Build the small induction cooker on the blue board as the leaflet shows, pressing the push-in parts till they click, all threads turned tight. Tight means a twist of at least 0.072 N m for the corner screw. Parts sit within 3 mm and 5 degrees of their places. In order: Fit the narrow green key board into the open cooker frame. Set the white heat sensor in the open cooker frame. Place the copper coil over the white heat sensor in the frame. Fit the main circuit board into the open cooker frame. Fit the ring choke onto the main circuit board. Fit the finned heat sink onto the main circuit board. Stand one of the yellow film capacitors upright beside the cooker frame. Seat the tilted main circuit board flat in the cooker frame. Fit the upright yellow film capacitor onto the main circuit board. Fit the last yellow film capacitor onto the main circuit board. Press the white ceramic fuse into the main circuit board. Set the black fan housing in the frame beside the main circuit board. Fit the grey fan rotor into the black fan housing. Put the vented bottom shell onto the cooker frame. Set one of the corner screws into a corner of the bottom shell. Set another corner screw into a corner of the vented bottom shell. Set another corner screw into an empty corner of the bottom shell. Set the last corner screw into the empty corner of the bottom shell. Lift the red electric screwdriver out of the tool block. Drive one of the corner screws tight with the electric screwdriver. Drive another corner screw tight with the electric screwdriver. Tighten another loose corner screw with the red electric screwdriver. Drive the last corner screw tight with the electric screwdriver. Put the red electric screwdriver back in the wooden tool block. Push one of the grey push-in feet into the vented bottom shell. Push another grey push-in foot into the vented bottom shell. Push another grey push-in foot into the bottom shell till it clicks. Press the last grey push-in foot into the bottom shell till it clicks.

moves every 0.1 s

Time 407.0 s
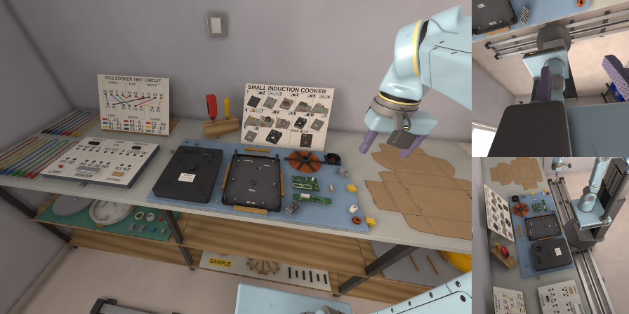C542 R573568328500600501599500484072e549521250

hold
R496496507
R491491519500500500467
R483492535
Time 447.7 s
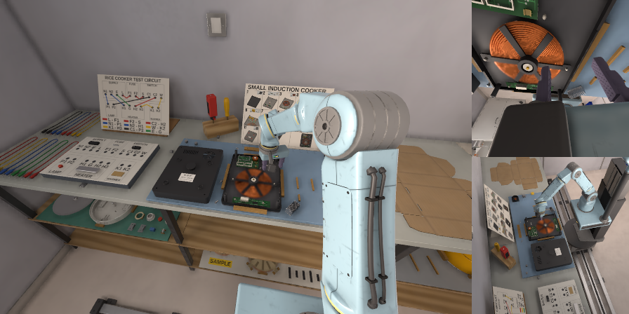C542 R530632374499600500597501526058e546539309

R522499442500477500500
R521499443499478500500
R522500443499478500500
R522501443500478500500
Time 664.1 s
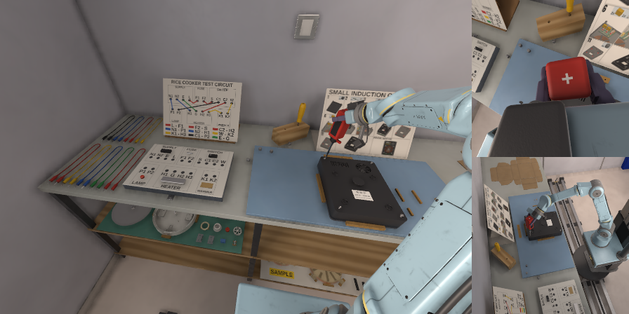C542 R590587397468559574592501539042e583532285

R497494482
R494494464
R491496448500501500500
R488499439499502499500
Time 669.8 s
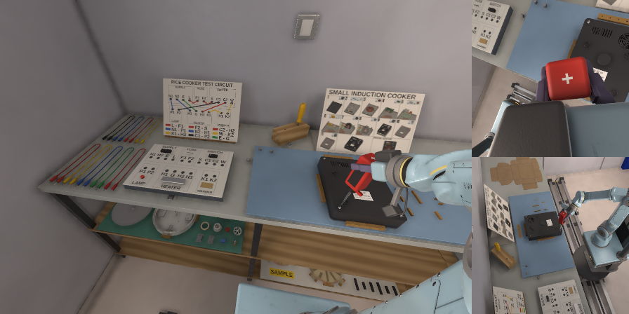C542 R580589337473560575594499534042e540521250

R499504500
hold
R499504501501500501500
hold
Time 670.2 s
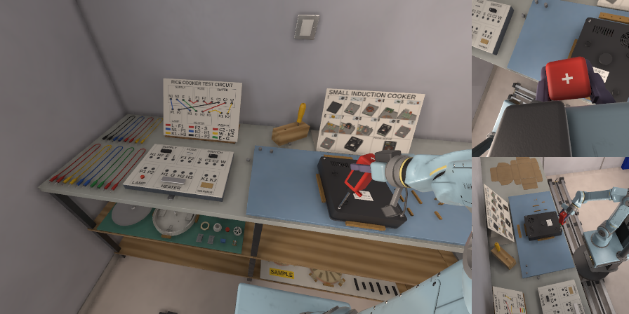C542 R580589337472560575594500534042e540521250

hold
hold
hold
hold
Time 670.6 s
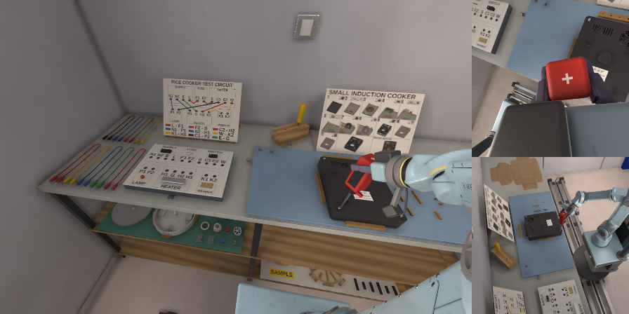C542 R580589337473561574594500534042e539521250

hold
R500504501
hold
hold
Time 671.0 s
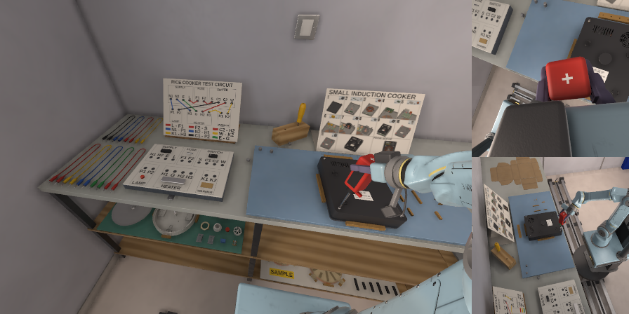C542 R580589337473560575594500534042e540521250

R500503501
R500503501
hold
R500504500
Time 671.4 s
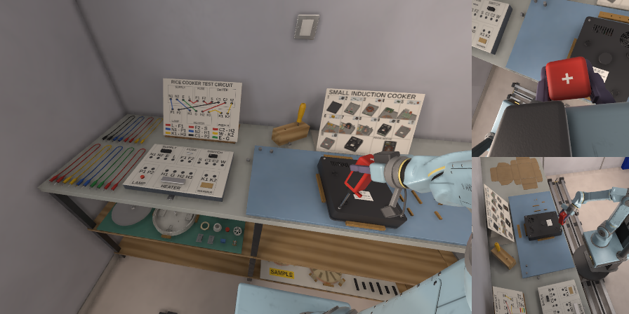C542 R580590337473560575594500534042e540521250

hold
hold
R500504501
hold
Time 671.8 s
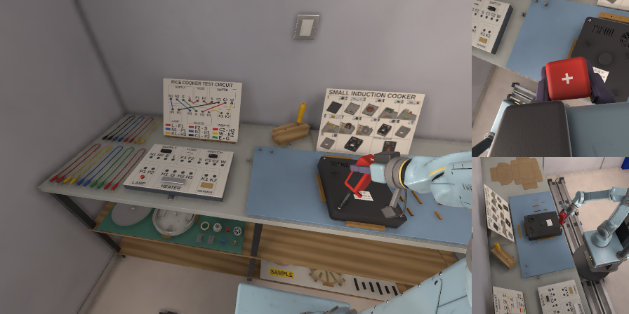C542 R580590337472560575594500535042e540521250

hold
hold
hold
hold
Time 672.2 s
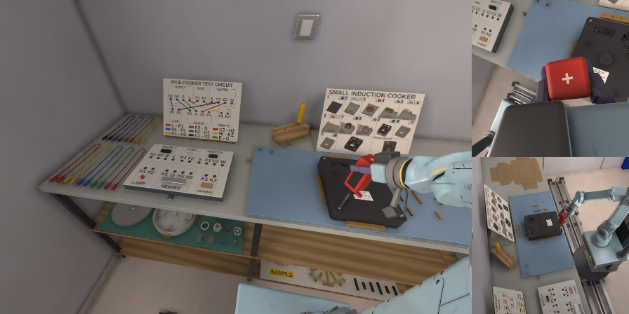C542 R580590337471560574593500536042e541521251

hold
hold
hold
hold
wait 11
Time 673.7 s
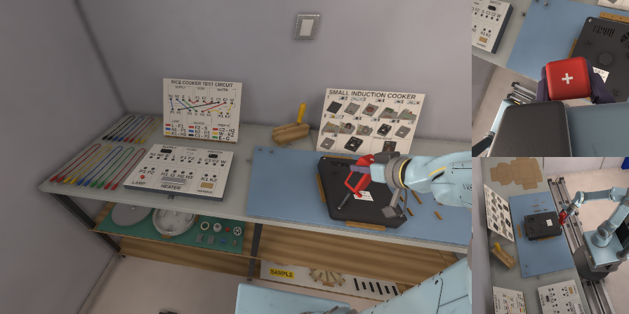C542 R580590337472560575594500535042e540521251

R500501500500499500500
R500499500500497500500
R500497500
R500496500500499500500
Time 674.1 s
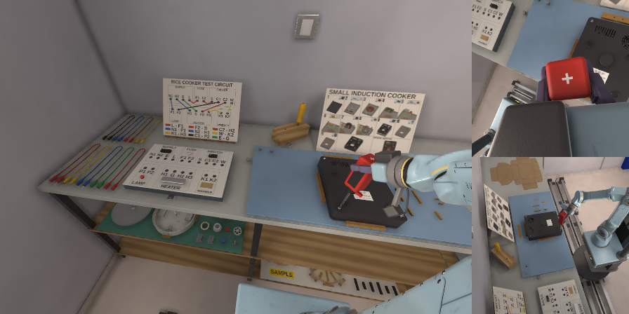C542 R580589337470560574593500538042e541521251

R499495499
R502494499
R511492498
R523492497
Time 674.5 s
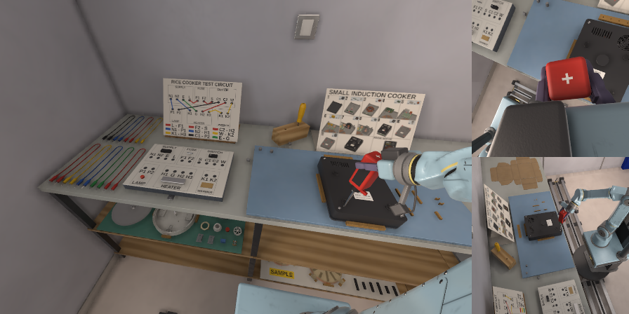C542 R583586336470561574592500538042e541521250

R537495494500501501500
R548498492
R553500491500502500500
R553500491
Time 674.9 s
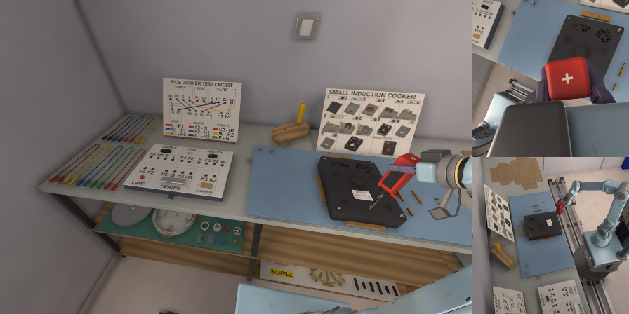C542 R604586333471561574593501536042e554521254

R553500491501502499500
R551500491
R540499493500501500500
R529500495
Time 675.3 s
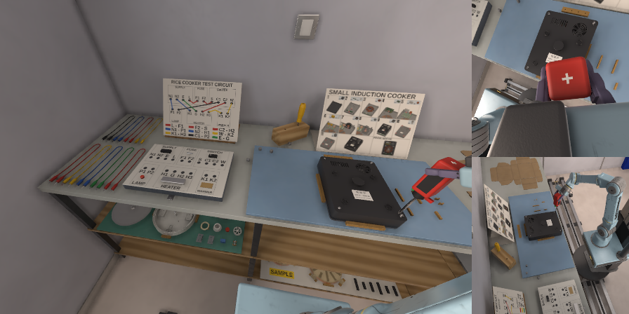C542 R623586329472560575594501535042e569523258

R515500497
R505499499
hold
hold
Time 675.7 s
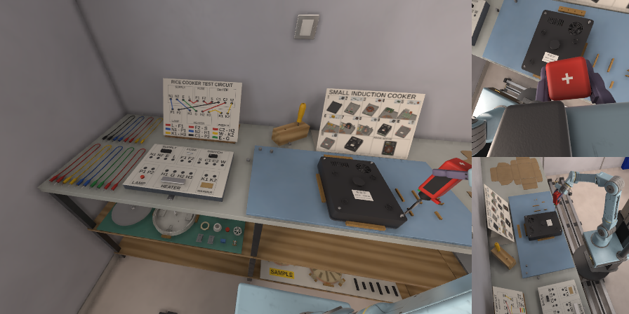C542 R626586329472560575594501535042e572524258

R500502500
R500503501
R501502501
hold
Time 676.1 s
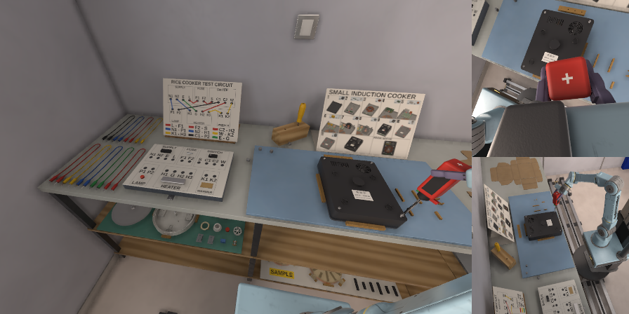C542 R626587329472560575594501535042e573524259

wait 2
R500500500
hold
R500502500
R500504500
R500505500
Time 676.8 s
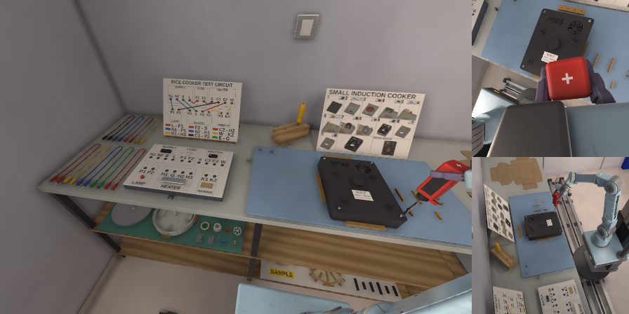C542 R626588329472560575594501535042e573524259

R500504500
R500499500
R500499500
hold
